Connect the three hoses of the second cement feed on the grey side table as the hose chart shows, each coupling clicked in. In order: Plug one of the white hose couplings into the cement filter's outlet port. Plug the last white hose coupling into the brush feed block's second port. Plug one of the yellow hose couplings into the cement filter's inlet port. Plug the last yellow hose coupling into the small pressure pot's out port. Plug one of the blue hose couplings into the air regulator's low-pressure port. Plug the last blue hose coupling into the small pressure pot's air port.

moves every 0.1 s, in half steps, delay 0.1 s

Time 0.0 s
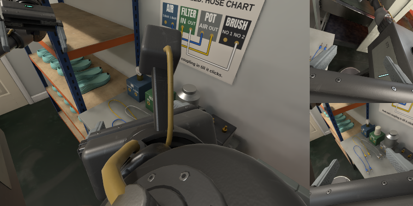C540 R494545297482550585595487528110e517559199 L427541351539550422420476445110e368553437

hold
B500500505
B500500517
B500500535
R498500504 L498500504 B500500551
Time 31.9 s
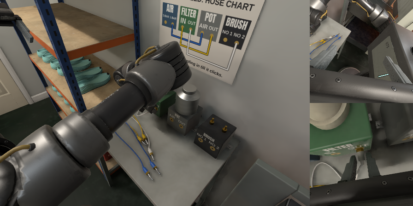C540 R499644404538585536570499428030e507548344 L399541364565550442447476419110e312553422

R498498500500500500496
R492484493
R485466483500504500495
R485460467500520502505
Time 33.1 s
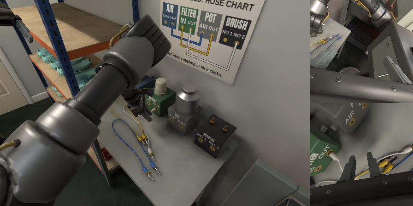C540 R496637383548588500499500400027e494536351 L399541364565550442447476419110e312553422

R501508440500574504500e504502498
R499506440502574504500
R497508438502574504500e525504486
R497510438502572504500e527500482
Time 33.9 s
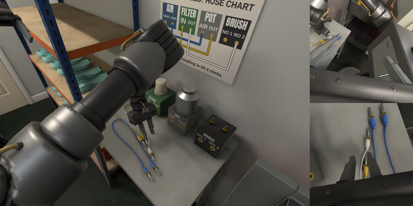C540 R495641360524590464417500444027e501538346 L399541364565550442447476419110e312553422

R507544464500522502500
R506536480
hold
R500504498500500500500
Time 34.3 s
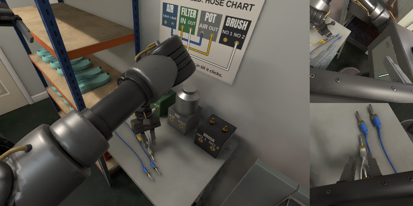C540 R497648354518590461410499457027e508544342 L399541364565550442447476419110e312553422

hold
hold
hold
R500502504500504500500
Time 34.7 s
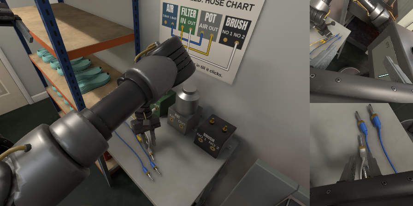C540 R496648354518590461409499458027e508545342 L399541364565550442447476419110e312553422

R498504506500508500500
R497506508500510500500
R498506506500508500500
R500508502
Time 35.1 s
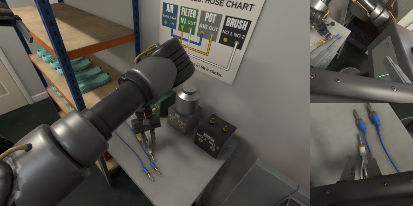C540 R496649355516590460408499462027e508546342 L399541364565550442447476419110e312553422

R500510498
R502510496
R502510496
R502510496
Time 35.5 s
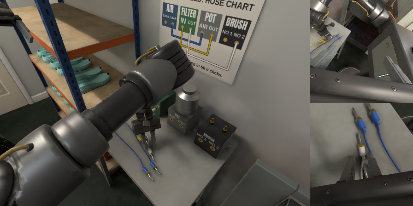C540 R496651355515590460407499463027e508547343 L399541364565550442447476419110e312553422

R502510496
R502508496
R500508494
R500510494
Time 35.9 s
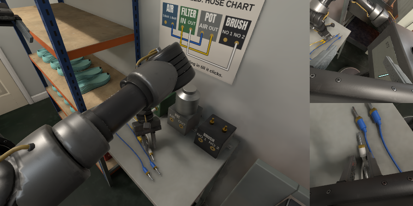C540 R497653354515590460407499463027e509549343 L399541364565550442447476419110e312553422

R500510494
R502506494
R505504490
R507504487
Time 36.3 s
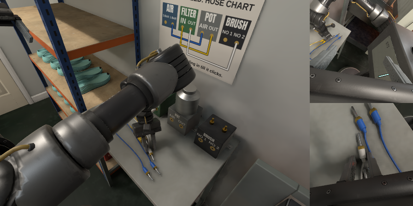C540 R497654353515590460407499463027e509550342 L399541364565550442447476419110e312553422

R507504489
R505504490
hold
hold
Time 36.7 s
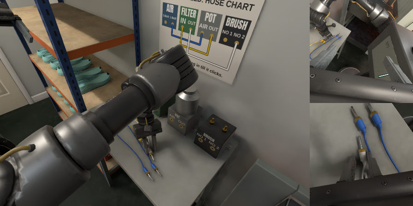C540 R497654352515591460407499463027e511549341 L399541364565550442447476419110e312553422

R500504498500500498473
hold
hold
hold
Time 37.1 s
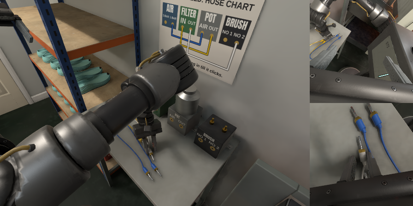C540 R497654351515590460407499463018e511549341 L399541364565550442447476419110e312553422

hold
hold
hold
hold
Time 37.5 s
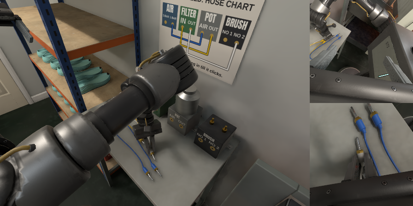C540 R497654351515590460407500463014e511550341 L399541364565550442447476419110e312553422

hold
hold
hold
hold
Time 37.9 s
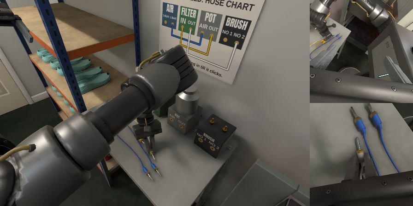C540 R497654351515590460407500463014e511550341 L399541364565550442447476419110e312553422

hold
hold
R504478498500496500500
R510456497500488500500e501458488
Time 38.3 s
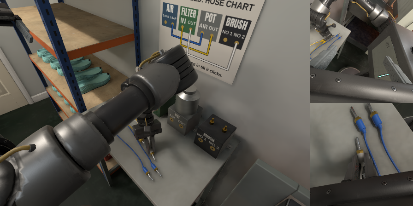C540 R497654351516590460407500463014e511550341 L399541364565550442447476419110e312553422

R525442492500468500500e504442480
R537444485500448500500e504440476
R545446484500436500500e510444469
R549448484500432500500e513444463
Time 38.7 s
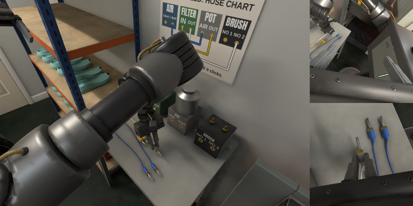C540 R503644350524591466419500442014e511541338 L399541364565550442447476419110e312553422

R554456482500432500500e518450455
R558466480500432500500
R562480477500432500500
R566490475500432500500
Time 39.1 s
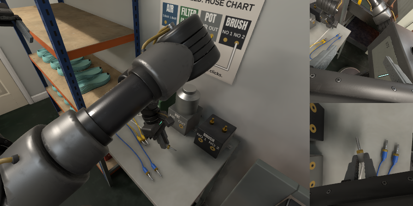C540 R513636346537591480453500412014e515531329 L399542364565550442447476419110e312553422

R570498475500430500500e561508409
R572498476500430500500e569522389
R570500473500430500500e570532371
R568500473500432500500e568550355
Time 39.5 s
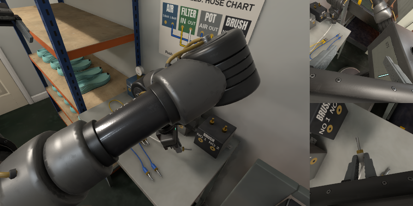C540 R526635342541591498498499400014e526532312 L399541364565550442447476419110e312553422

R564504475500432500500e561568342
R560508477500432500500e549582331
R558512478500430498500e533594332
R554514482502434498500e514588347
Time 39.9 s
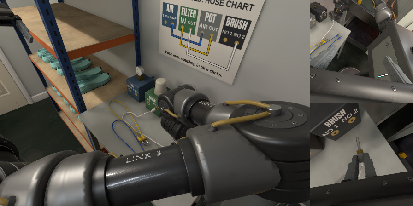C540 R539636337537591516542499409014e538543283 L399541364565550442447476419110e312553422

R547522492500446500500e502568392
R542528505500462500500e499548440
R533530517500480500500e501530486
R527528520
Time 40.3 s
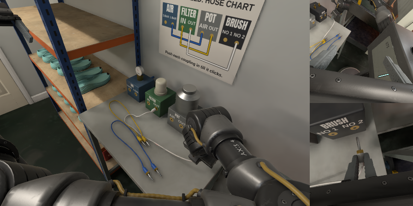C540 R548641336530591528568499427014e540557261 L399541364565550442447476419110e312553422

R513518515
hold
hold
hold
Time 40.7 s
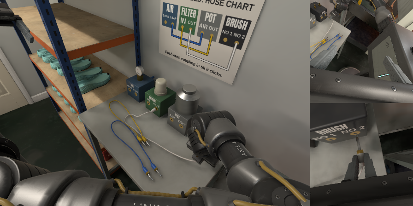C540 R550644338530591528569499428014e540559262 L399541364565550442447476419110e312553422

hold
hold
hold
R502500502
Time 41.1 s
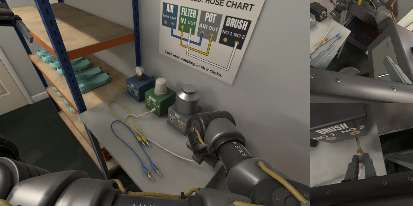C540 R550644338530591528569500428014e540559262 L399541364565550442447476419110e312553422

R504498506
R505498508502498500500
R507498511
R509500509
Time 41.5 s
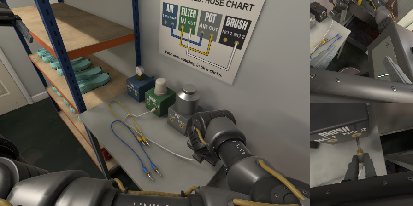C540 R551644339530591529570500428014e540559263 L399541364565550442447476419110e312553422

R509500509
R508500507
R507498509
R509498509
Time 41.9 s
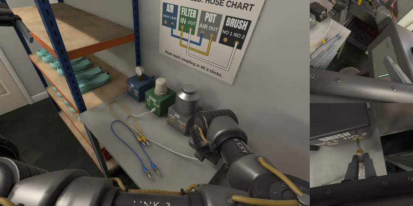C540 R553644341529591529570500429014e540559264 L399541364565550442447476419110e312553422

R509498511
R509498509
R509498511
R511498511
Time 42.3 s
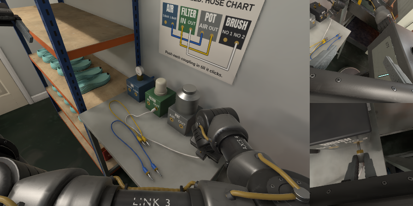C540 R554644342529591529570500429014e540559265 L399541364565550442447476419110e312553422

R513498513502502496500
R511498511
R513498513
R517498515504500496500
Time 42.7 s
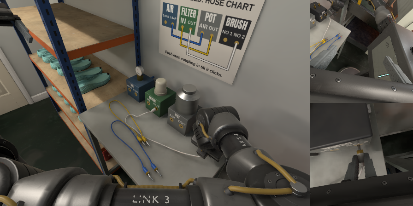C540 R555644343529591528570500428014e540559267 L398541364565550442447476419110e312553422

R519498518
R521498520
R519500518
R517500515504502494500
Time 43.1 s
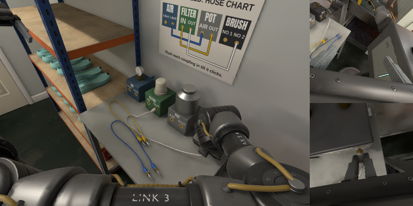C540 R557644345529591529570500429014e540559268 L398541364565550442447476419110e312553422

R513500513
R511500511504500496500
R507500509502500498500
R506500504
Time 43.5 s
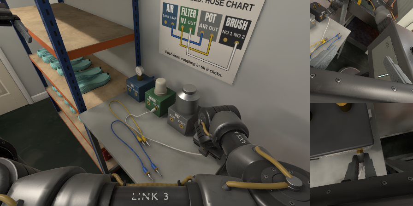C540 R557644345530591529570500429014e540559269 L398541364565550442447476419110e312553422

R502500502
R500500500502500500500
R498500500
R498500500500500500500
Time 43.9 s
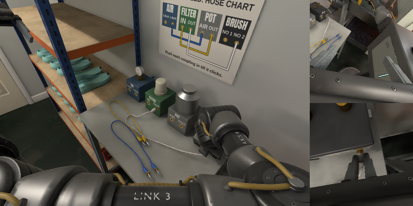C540 R557644345530591529570500428014e540559268 L399541364565550442447476419110e312553422

hold
hold
R498500500500500500518
hold
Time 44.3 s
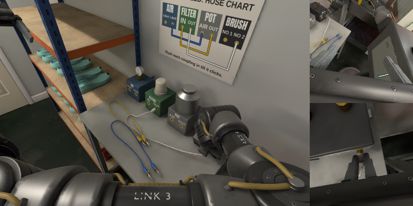C540 R557644345530591529570500428014e540559268 L399541364565550442447476419110e312553422

hold
hold
R498498498500500500491
R492482493
R483464489500502500488
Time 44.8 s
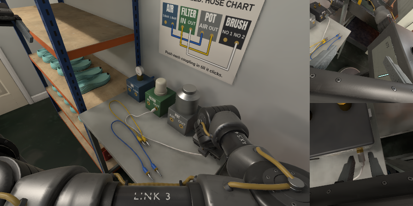C540 R557644345530591529569500428032e540559268 L399541364565550442447476419110e312553422

R457460487500520500500
R431472487500540500500e498468546
R412486499500556500500e496460596
R403496510500564500500e487452639
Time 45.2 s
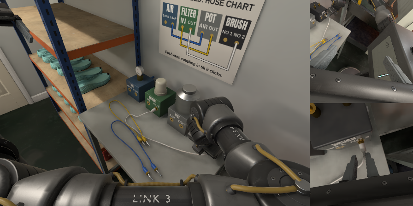C540 R550638343533591526561500420020e540556269 L399541364565550442447476419110e312553422

R398502526498566500500e468438680
R397506536498566500500e440424702
R400506544498564498500e418430700
R398506548498564498500e401450687
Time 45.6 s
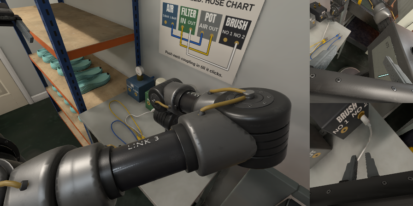C540 R531637347541591510523500403020e535544300 L399541364565550442447476419110e312553422

R400506550498564500500e397466658
R400506550500564500500e399484633
R400506550500562500500e397486614
R398506550500562500500e400498598
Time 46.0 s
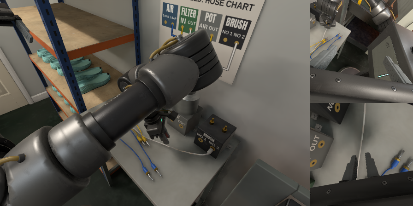C540 R512639356542590492480500402020e516537331 L399541364565550442447476419110e312553422

R398506552500562500500e401500585
R398508552500562500500e406508573
R408518545500556500500e421522560
R425530532500550500500e444538546
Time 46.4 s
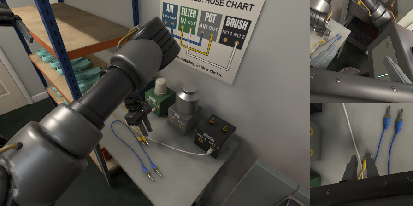C540 R492640366536590475442500418020e496537349 L399542364565550442447476419110e312553422

R457542513500532502500
R490542497
R507528491
R506512494500500500500
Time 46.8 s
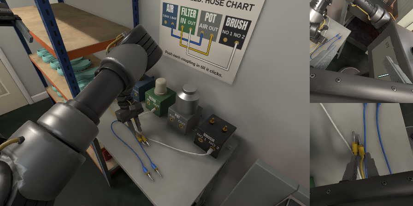C540 R482647370529590467425500434020e489544355 L399541365565550442447476419110e312553422

hold
hold
hold
R511502485502500500480
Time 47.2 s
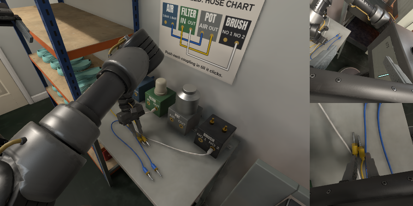C540 R483648369529590467425500434020e490545355 L399541364565550442447476419110e312553422

R522502470
R531502458
R534502456
R534502456
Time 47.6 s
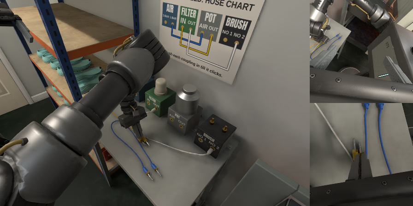C540 R486649365529590468425500434000e495545352 L399541364565550442447476419110e312553422

R531502458498502500500
R529502462
R525502466
R516502479
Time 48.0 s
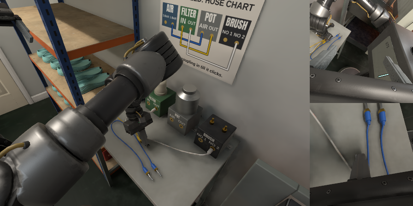C540 R492649357528590467424500435000e502545347 L399541364565550442447476419110e312553422

R507500491
hold
hold
hold
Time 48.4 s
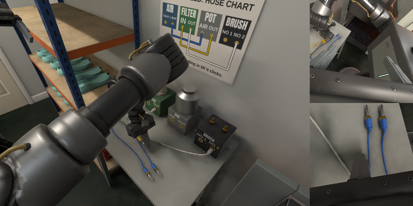C540 R494649354528590467424500435000e504544345 L399541364565550442447476419110e312553422

R500502500
R500508498
R500512498e500502502
R500512500e498506504
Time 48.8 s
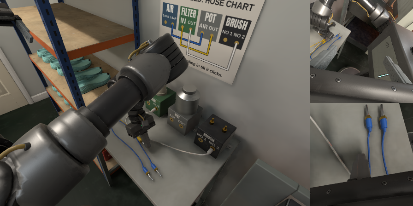C540 R494650354528590467424500435000e504545346 L399541364565550442447476419110e312553422

R500512502e498506504
R500514500e498508504
R500514500
R500512500
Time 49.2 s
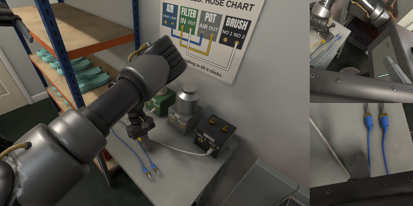C540 R494652354528590467424500435000e504546346 L399542364565550442447476419110e312553422

R500510500500500500526
hold
hold
hold
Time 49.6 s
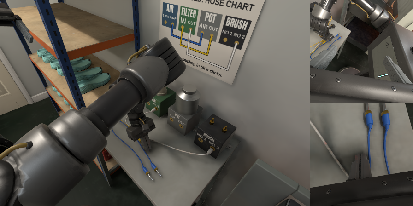C540 R494654354528590467424500435009e504548347 L399541364565550442447476419110e312553422

hold
hold
hold
R504500502
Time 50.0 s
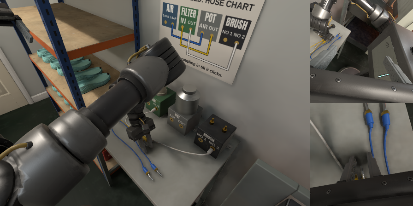C540 R494654354528590467424500435026e504548347 L399541364565550442447476419110e312553422

R506500506
R508500507
R506500506
R508500507
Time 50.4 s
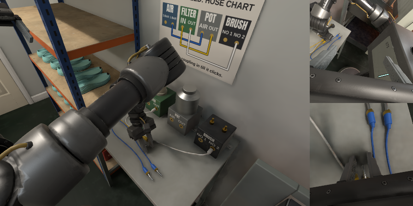C540 R495654355528590467424500435026e504548347 L399541364565550442447476419110e312553422

R504500506
R499500508
R493500508
R493498509
